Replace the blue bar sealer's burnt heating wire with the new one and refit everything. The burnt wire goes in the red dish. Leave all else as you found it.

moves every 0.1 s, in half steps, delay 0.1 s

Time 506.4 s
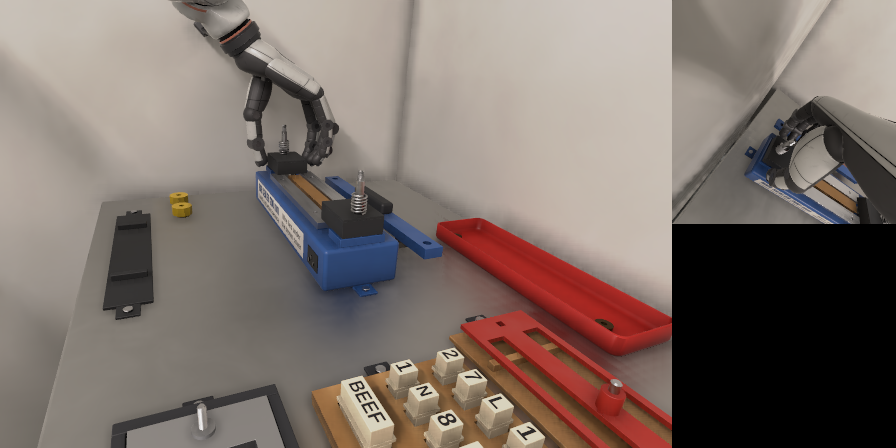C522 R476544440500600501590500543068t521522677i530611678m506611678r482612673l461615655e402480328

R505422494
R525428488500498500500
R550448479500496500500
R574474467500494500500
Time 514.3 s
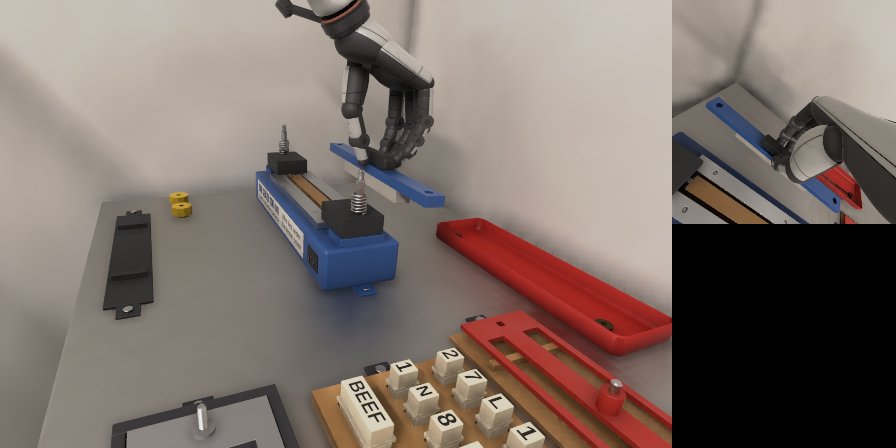C522 R514534417500600500587500549016t522546676i529585679m505582677r482579673l461581656e415482323

R450438477
R431466467t501529490i500481493m501493497
R421488462500502500500
R425496464
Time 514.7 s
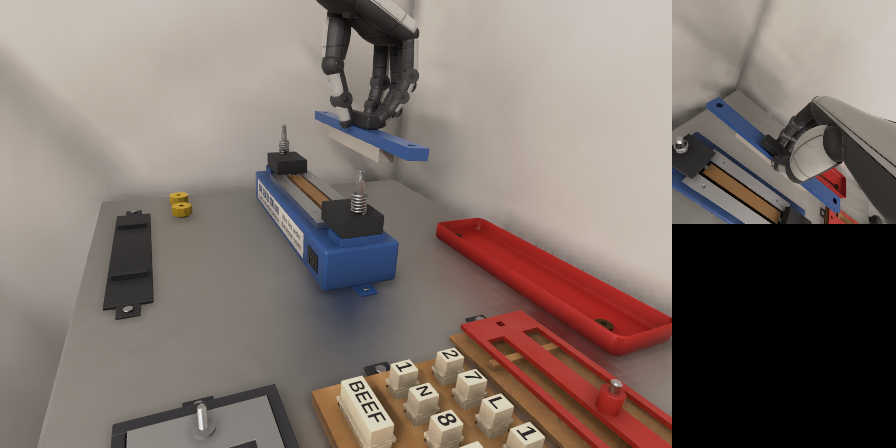C522 R504522413500600501587500549016t522546676i529585679m506582677r482579673l461581656e408477317

R441500470
R458500480498500502500
R479498490
R492496495
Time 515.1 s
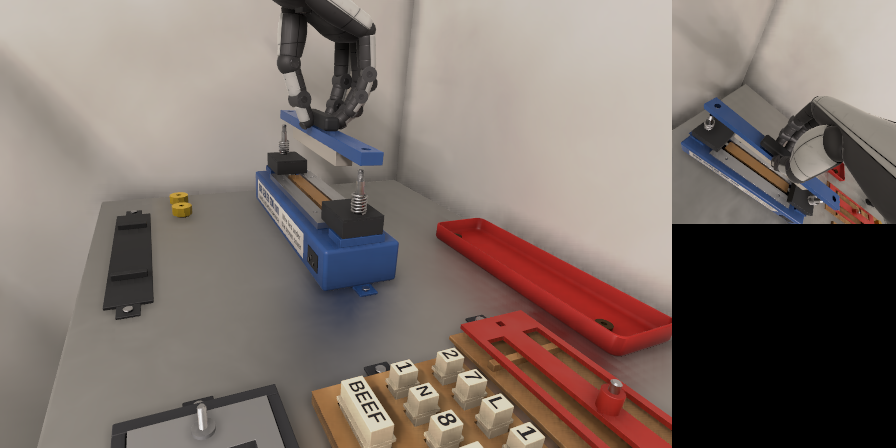C522 R492522407501600501588499548016t522546677i530584679m506582677r482579673l461581656e398473308

hold
hold
hold
hold
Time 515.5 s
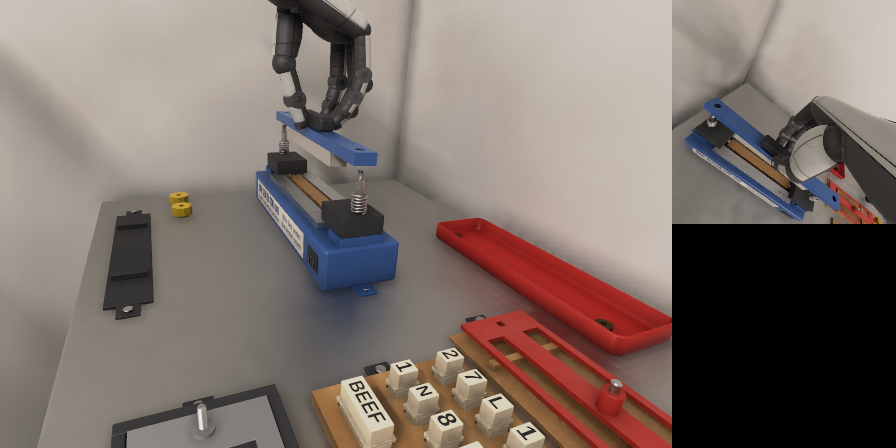C522 R491522406500600500588500548016t522546677i530584679m506582677r482579673l461581656e398473308

hold
R498496498500498500500
R498496498502498498500
R498496498502498496500
R496496498502496496500
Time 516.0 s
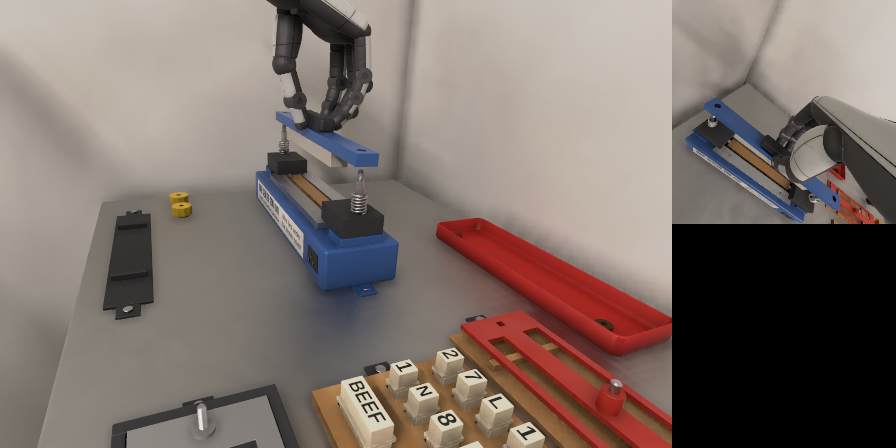C522 R491522407501600501587499549016t522546677i530584679m506582677r482579673l461581656e397473307

hold
hold
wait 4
R500496496502500500500
R500500496
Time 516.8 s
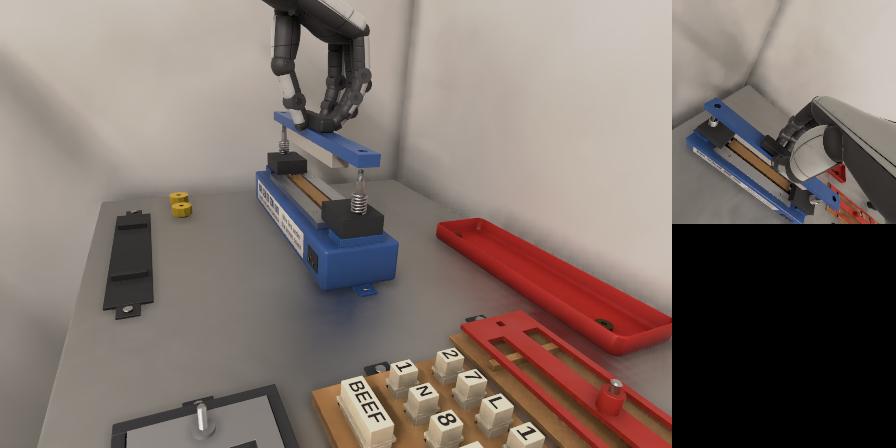C522 R490522407502600501586497550016t522546677i530584679m506582677r482579673l461581656e396473306

R498504496
R498506498500500498500
R498504498
R498506498
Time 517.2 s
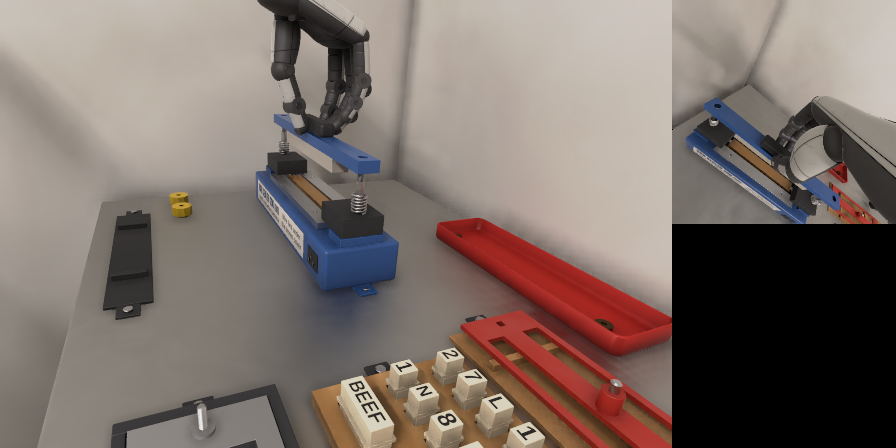C522 R490524407502600502586497551016t522546677i530584679m506582677r482579673l461581656e396472306

R500506498
R500506498
R498506496
R498506496
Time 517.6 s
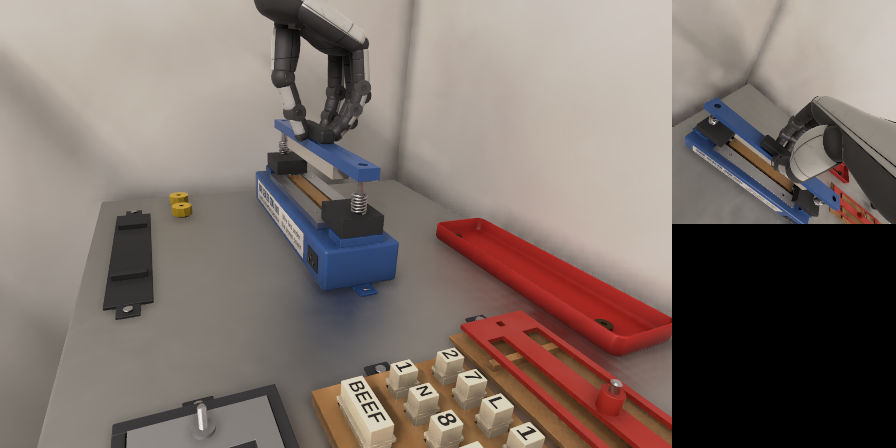C522 R491526407503600502586496550016t522546677i530584679m506582677r482579673l461581656e396472305

R498506498
hold
R498498498
hold
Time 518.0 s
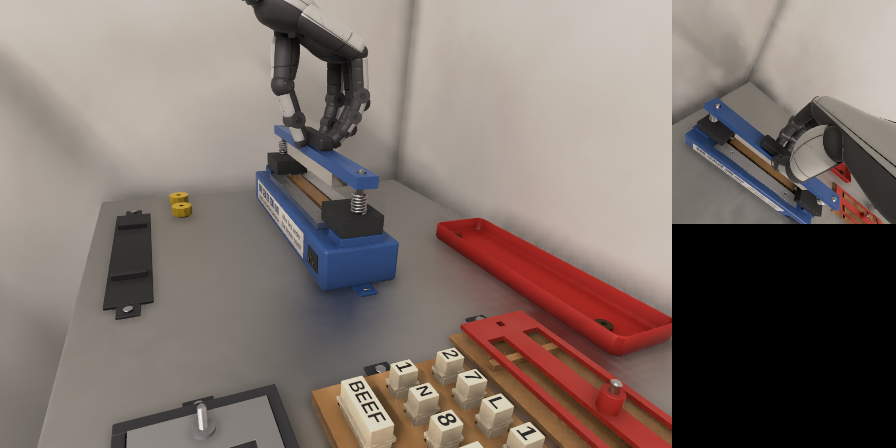C522 R490529407503600502586497550016t522546677i530584679m506582677r482579673l461581656e396472305

hold
R500504498
R498512498
R498510498
hold
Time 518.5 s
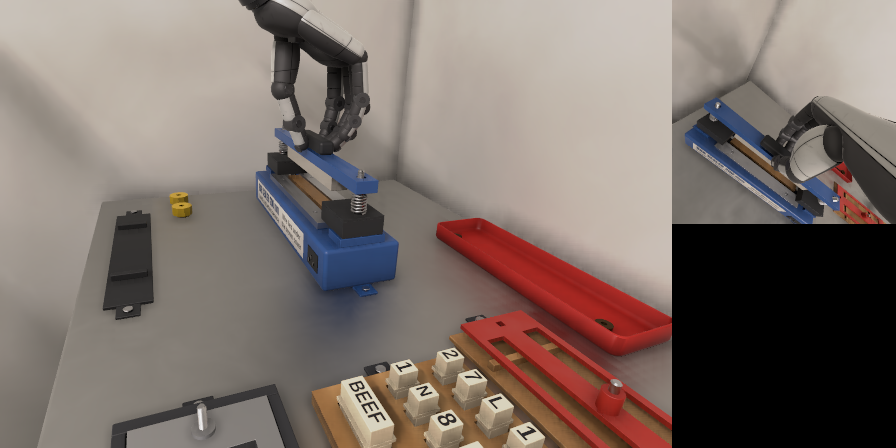C522 R491530407503600502586496550016t522546677i530584679m506582677r482579673l461581656e396472305

hold
R500500498t500515496i499491497m500497499r500498499
Rt500499500i500499500m500499500r500499500
Ri500501500m500501500r500501500l500501500
Rt500499500i500502500m500502500r500502500l500502500
Rt500499500i500502500m500503500r500503500l500503500
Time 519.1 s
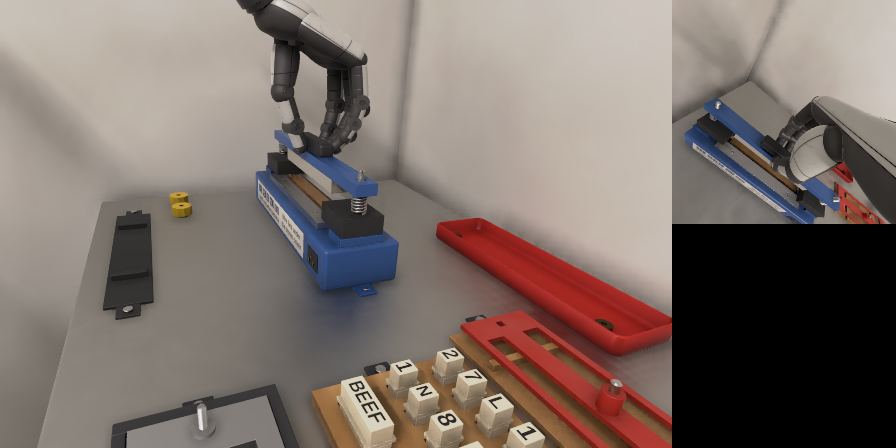C522 R491531407503600502586496550020t522543677i530585679m506583678r482580673l461582656e396472305

Rt500498500i500503500m500503500r500503500l500504500
Rt500493499i500510499m500509500r500513500l500510500
Rt499490499i500511499m500510500r500513500l500511500
R498498498t499494499i500507499m500509500r500512500l501511500
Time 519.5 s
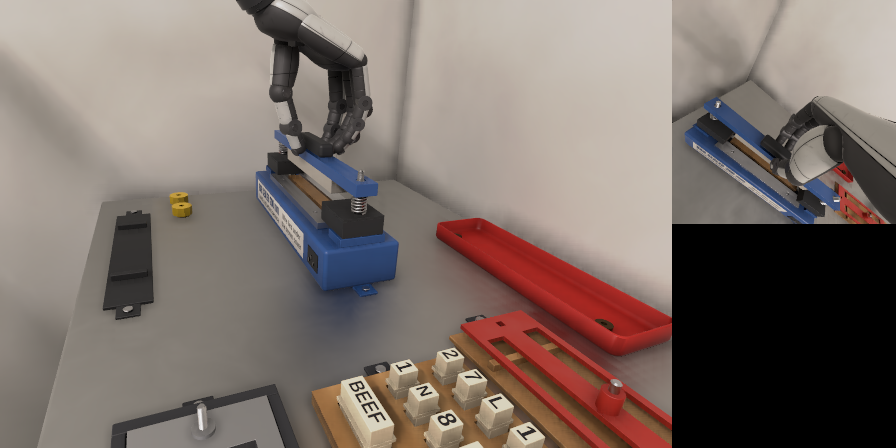C522 R491531407503600502586496550031t522539676i530592678m506590677r482589673l461590656e396472305

Rt500499500l500508499
R498486498i500499500
R498464498
R479454504500498500500t500501500l500501500
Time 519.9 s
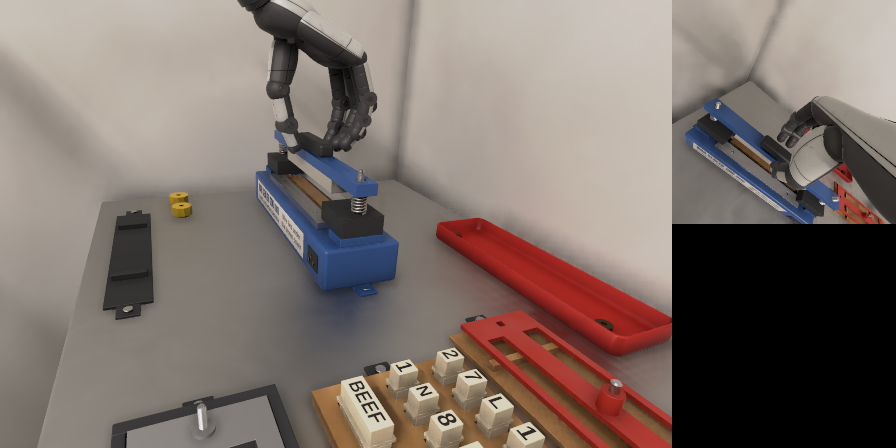C522 R490529407503600502586496550039t522536676i530597678m506596678r482597673l461599655e396472305

R444466514500492502500
R415484522498488502500
R403496526498486500500
R401506528500486502500
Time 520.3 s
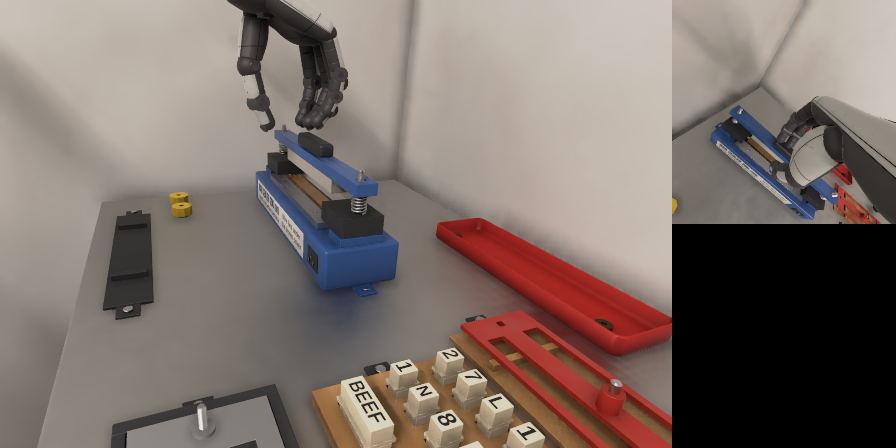C522 R477523411502600502583497556039t522536676i530596678m506596678r482597673l461600655e393472303

R403518528500486504500
R409532529500486504500
R415548530498486502500
R425558529500488502500
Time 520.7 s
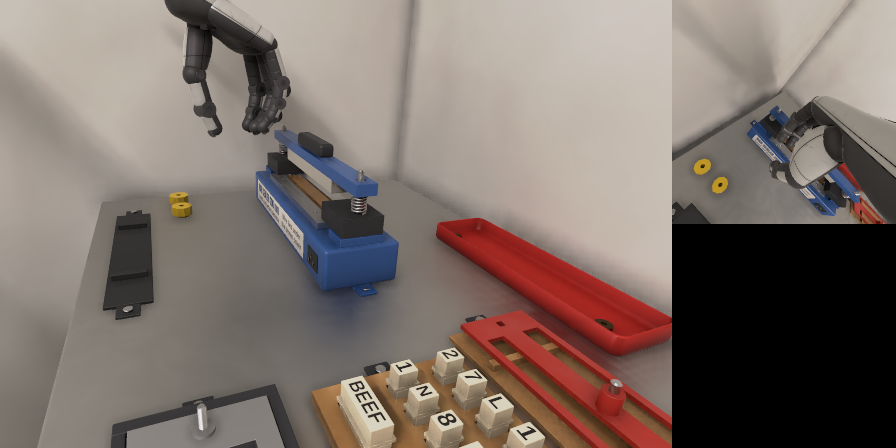C522 R456529418502600501577498564039t522536676i530596678m506596678r482597673l461600655e388471299

R429566529500488504500
R433570527500488504500
R435568528500488502500
R448556521500490502500
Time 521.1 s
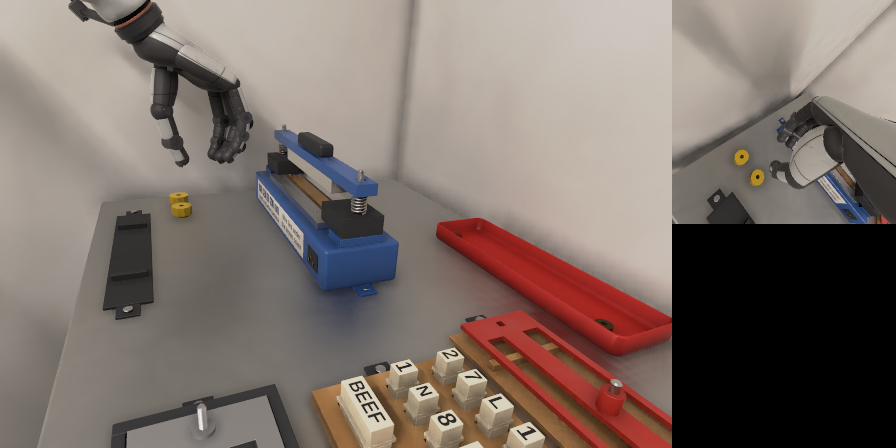C522 R441543424501600500570499571039t522536676i530596678m506596678r482597673l461600655e387471299

R462540514502494502500
R479522508502496502500
hold
hold
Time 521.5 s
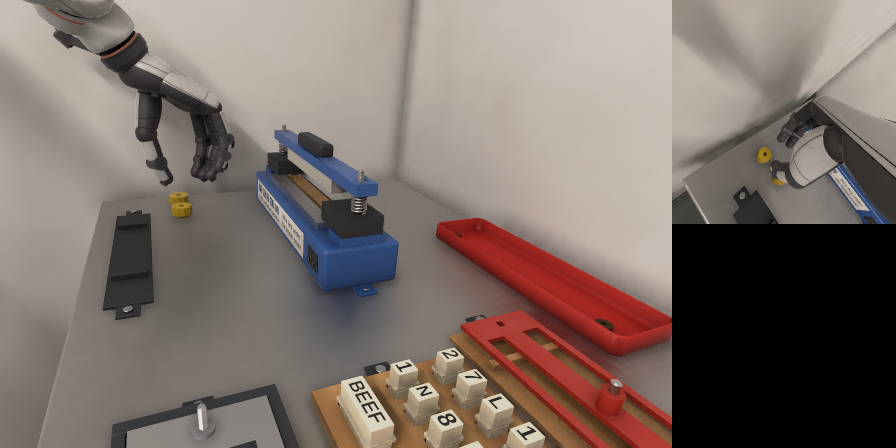C522 R433551428500600500567500574039t522536676i530596678m506596678r482597673l461600655e387471301

hold
R500498498
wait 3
R489508507
R478520516
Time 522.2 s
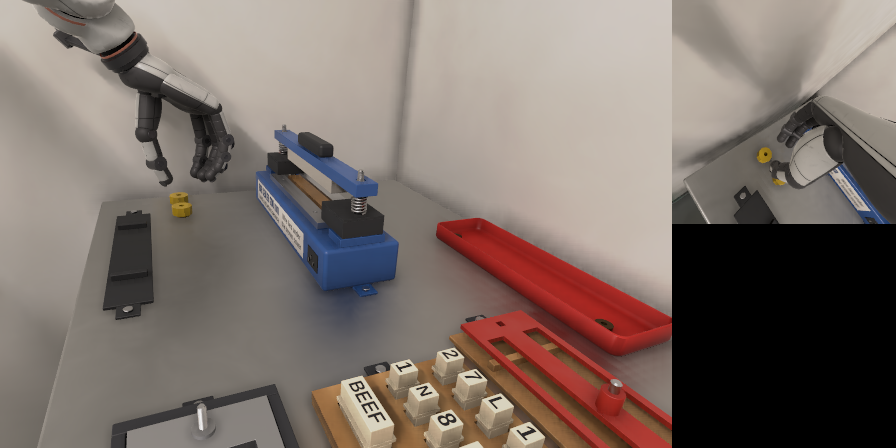C522 R433551428500600500567500574039t522536676i530596678m506596678r482597673l461600655e387471301

R478534514
R489542505
R496538500
R498526498
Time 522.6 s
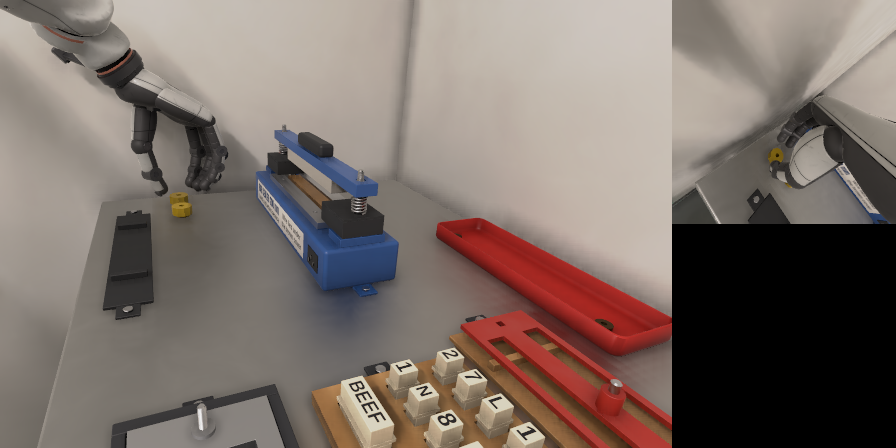C522 R429558430500600500567500574039t522536676i530596678m506596678r482597673l461600655e388472304

R500510498
hold
hold
hold
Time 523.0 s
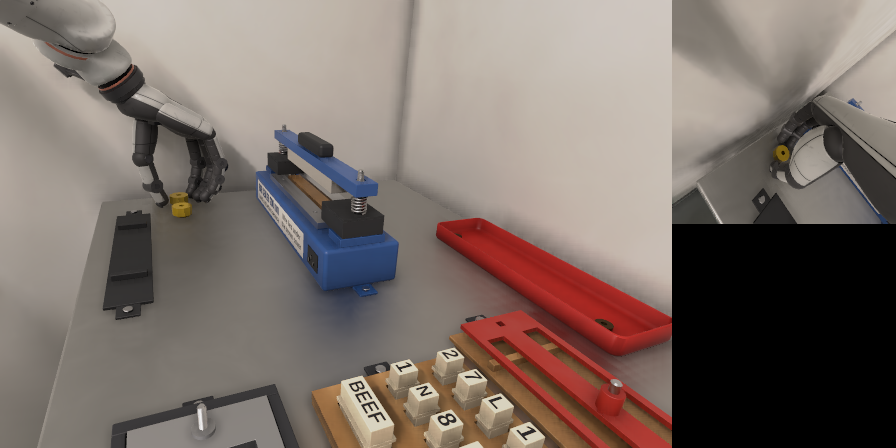C522 R429562431500600500567500574039t522536676i530596678m506596678r482597673l461600655e388472305

hold
Rt500501500i500497500m500498500r500497500l500497500
Rt500504500i500495500m500496500r500495500l500495500
Rr500495500l500495500
Ri500495500m500496500r500495500l500495500
Rt500503500i500495500m500496500r500495500l500495500
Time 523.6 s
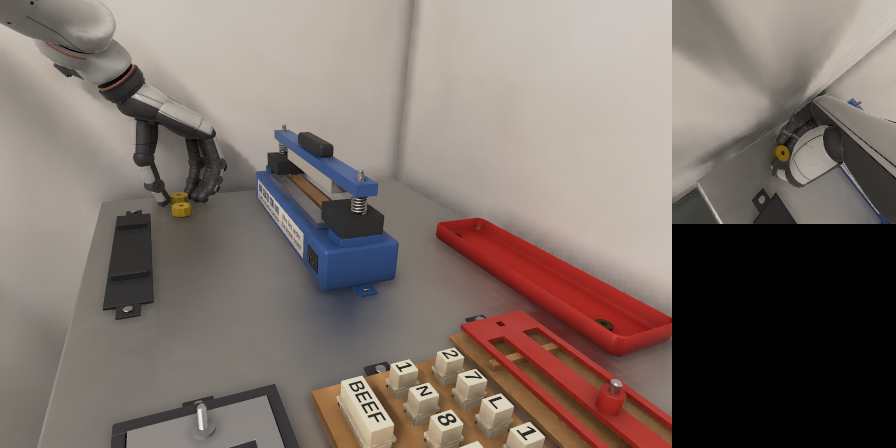C522 R429562431500600500567500574031t522540676i530591678m506593678r482592673l461595655e388472305

Ri500495500m500496500r500495500l500495500
Rt500503500i500495500m500496500r500495500l500495500
Rt499503500i500495500m500496500r500495500l500495500
Rt499499500i500499500m500499500r500495500l500495500
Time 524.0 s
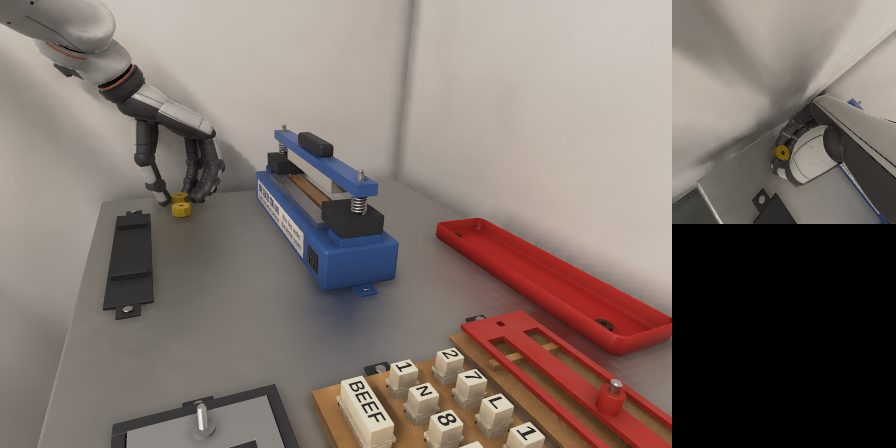C522 R429562431500600500567500574024t522541676i530586678m506588678r482586673l461589655e388472305

Rt500504499i499498499r500497500l500497500
Rt501509498i499497498
Rt501512497i499495498m500498499
hold
